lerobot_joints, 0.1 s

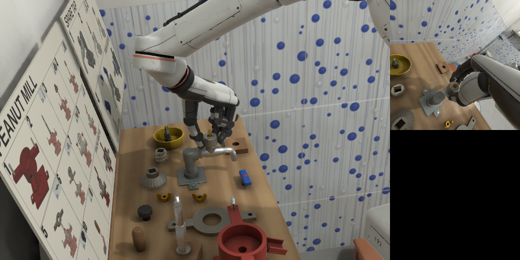R joints 39 30 90 -62 99 102, 395 -437 109, 0 -1 -100, -95 -32 0, 27, tips 22 41 177, 34 89 178, 9 89 178, -15 61 79, -31 60 72. Torso joints 464. Base. Camera 654 479 668, -21 -85 -49, -96 28 -9
{"j1.pos": 39.3, "j2.pos": 29.8, "j3.pos": 90.2, "j4.pos": -61.6, "j5.pos": 99.2, "j6.pos": 102.1, "grip.pos": 20, "thumb_x.pos": 21.6, "thumb_y.pos": 40.6, "thumb_z.pos": 176.8, "index_x.pos": 34.0, "index_y.pos": 88.9, "index_z.pos": 177.9, "middle_x.pos": 9.2, "middle_y.pos": 89.3, "middle_z.pos": 178.0, "ring_x.pos": -14.7, "ring_y.pos": 61.2, "ring_z.pos": 79.2, "little_x.pos": -31.3, "little_y.pos": 59.6, "little_z.pos": 71.8, "t1.pos": 464.4, "forward.pos": 0.0, "left.pos": 0.0, "turn_left.pos": 0.0}

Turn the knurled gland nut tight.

{"j1.pos": 42.3, "j2.pos": 37.7, "j3.pos": 77.7, "j4.pos": -61.0, "j5.pos": 117.6, "j6.pos": 107.3, "grip.pos": 9, "thumb_x.pos": 21.6, "thumb_y.pos": 49.6, "thumb_z.pos": 174.8, "index_x.pos": 32.9, "index_y.pos": 83.5, "index_z.pos": 176.4, "middle_x.pos": 9.2, "middle_y.pos": 83.8, "middle_z.pos": 175.5, "ring_x.pos": -15.0, "ring_y.pos": 61.7, "ring_z.pos": 78.9, "little_x.pos": -30.6, "little_y.pos": 59.5, "little_z.pos": 71.7, "t1.pos": 464.5, "forward.pos": 0.0, "left.pos": -0.1, "turn_left.pos": 0.0}
